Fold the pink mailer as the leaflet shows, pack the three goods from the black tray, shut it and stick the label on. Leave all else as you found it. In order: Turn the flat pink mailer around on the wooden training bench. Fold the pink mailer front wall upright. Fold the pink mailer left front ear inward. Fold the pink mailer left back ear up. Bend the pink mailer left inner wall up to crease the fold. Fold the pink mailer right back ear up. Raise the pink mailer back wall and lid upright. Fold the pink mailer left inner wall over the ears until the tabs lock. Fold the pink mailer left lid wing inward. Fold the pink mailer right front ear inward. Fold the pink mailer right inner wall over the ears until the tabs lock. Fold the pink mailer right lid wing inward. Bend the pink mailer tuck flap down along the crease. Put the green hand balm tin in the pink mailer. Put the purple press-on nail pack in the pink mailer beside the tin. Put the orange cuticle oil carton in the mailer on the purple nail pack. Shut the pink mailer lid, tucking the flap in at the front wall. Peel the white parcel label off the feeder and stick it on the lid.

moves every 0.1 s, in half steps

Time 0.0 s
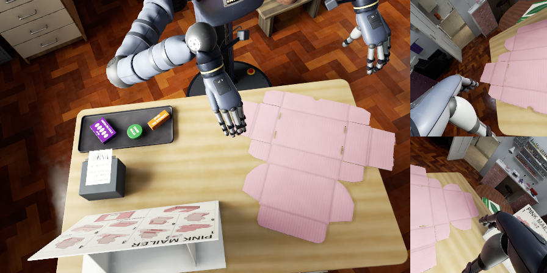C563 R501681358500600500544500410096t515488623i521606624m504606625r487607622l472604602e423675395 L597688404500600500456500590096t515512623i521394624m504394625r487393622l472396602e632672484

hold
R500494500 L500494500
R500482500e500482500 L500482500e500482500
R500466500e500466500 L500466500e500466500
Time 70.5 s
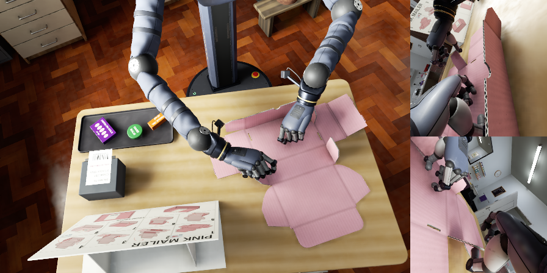C563 R523723326540578451588452496025t520521605i516577608m506544574r490540566l479539559e433691409 L551735364517596480572501569028t516483606i516423607m506457574r490460566l479461559e602695456

R550490503503500529500
R547496505502500536500t500496500e524422458
R547504505503500537500t499496500 L499552503t508504501
R550512506502502536500t498496500
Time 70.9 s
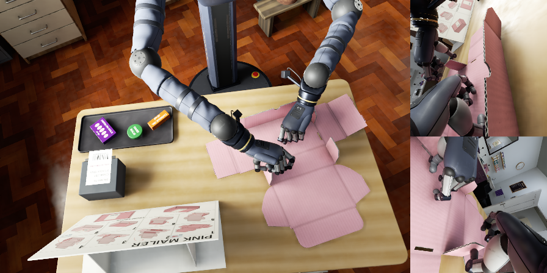C563 R533722329518586452597477495028t520518606i516577608m506544574r490540566l479539559e440677401 L551735364517596480572501569028t516483606i516422607m506457574r490460566l479461559e602695456

R556524509502502524500t497497500 Li499493504
R556538509503500512500t497497499 Lt508504501
R551554508501500506500t497498499
R540554505t498498499 L501552502t507504501
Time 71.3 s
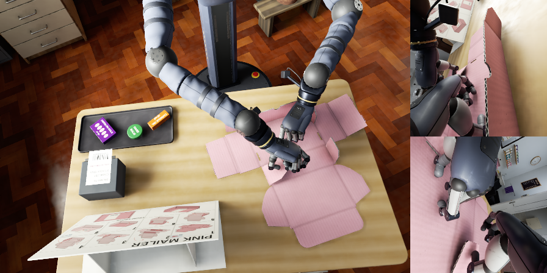C563 R544729332510587452599486495029t516516607i516577608m506544574r490540566l479539559e452675400 L551735364517596480572501569028t516483607i516423607m506457574r490460566l479461559e601695456

R522534499 Lt507504501
Li498492504
hold
hold
R500508493
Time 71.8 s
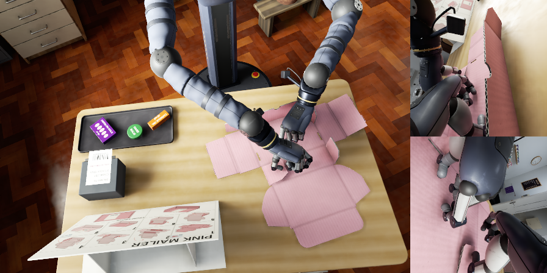C563 R545731333510587452599486494030t516516607i516577608m506544574r490540566l479539559e455677401 L551735364517596480572501569028t516483607i516423607m506457574r490460566l479461559e601695456

hold
hold
Rt500499499 Lt506504502
hold
Li498491504
hold
hold
Rt501499499
hold
Lt505504502
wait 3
Li498490504
R497502490t501505500i501495500
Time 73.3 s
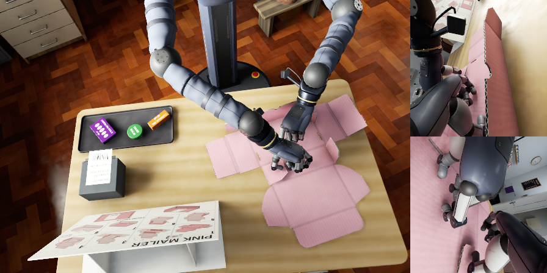C563 R545731333510587452599486495029t516516607i516577608m506544574r490540566l479539559e455677401 L551735364517596480572502569028t516483607i516423608m506457574r490460566l479461559e601695456

R490488487
R482476485i500495500 Lt504504502i498490503
R478476485t500503500i500495500
R472482484t500502500i500495500
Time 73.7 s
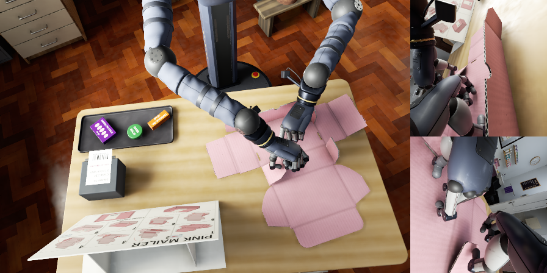C563 R541726332510587452599486494021t517521607i517572608m506544574r490540566l479539559e451674400 L551735364517596480572502569029t515483607i516422608m506457574r490460566l479461559e601695456

R468486481t500502500i501495500
R467492480500496500500i500495500
R469504479496488500500t501503500i501495500
R470516480492480502500t501504500i501495500
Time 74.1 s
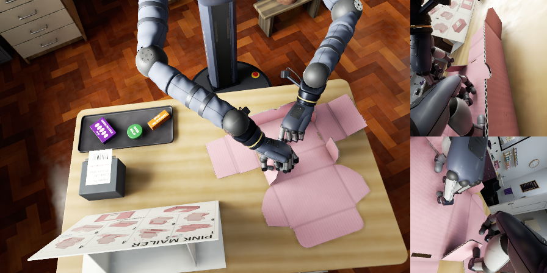C563 R534722329512586451599486499016t517524607i517566608m506544574r490540566l479539559e445674400 L551735364517596480572502569029t515483607i516422607m506457574r490460566l479461559e601695456

R469522479489478502500t501504500i501495500
R469522479488476503500t500504500i500495500 Lt504504502
R469522479488476503500t500504500i500495500
R475520480491480501500t500504500i500495500
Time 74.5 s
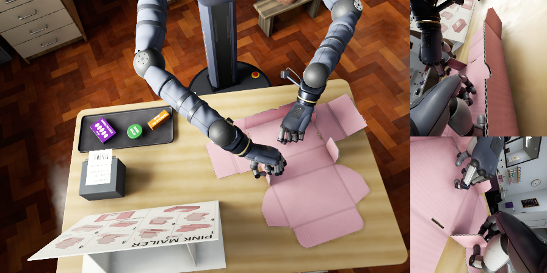C563 R528725326520581445598488518008t518529607i518560608m506544574r490540566l479539559e442678402 L551735364517596480572502569029t515483607i516422607m506457574r490460566l479461559e601695456

R487516486497490502500t500504500i501495500 Li499492503
Rt500504500i501495500
Rt500504500i501495500
Rt500504500i500495500
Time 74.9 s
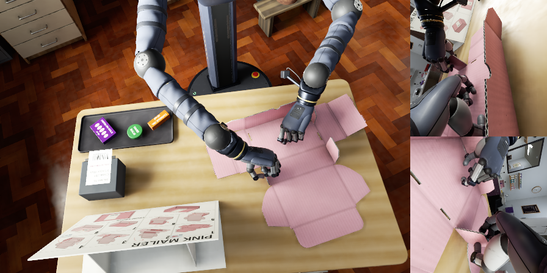C563 R526726325521581445597489522001t517533607i519554608m506544574r490540566l479539559e442679402 L551735364517596480572502569029t515483607i516422608m506457574r490460566l479461559e601695456

Rt500499499i500499499 Lt504504502
Rt500501498i500498498m500500499r500500499 Lt503504502
Rt501504497i501497497m500500497r500500497l500500498
Rt501507496i501494496l501500497
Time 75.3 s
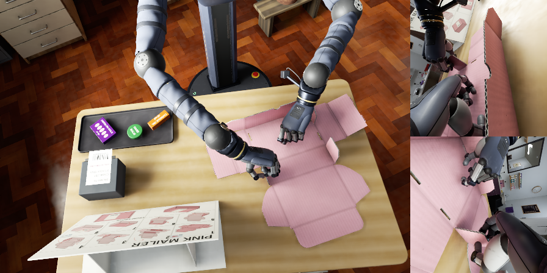C563 R526726325521581445597490522000t518535606i520551606m506544572r490540564l479539558e442679402 L551735364517596480572502570029t515484607i516422607m506457574r490460566l479461559e601695456

R500500496499500498500m500500497r500500497e489492497
R498486508495500499500t501508497i501494498m500500497r500500497l501501497
R493476520493502500500m500500497r500500497 Li499493503
R489478529495502499500i501494497m500500497r500500497l500500498
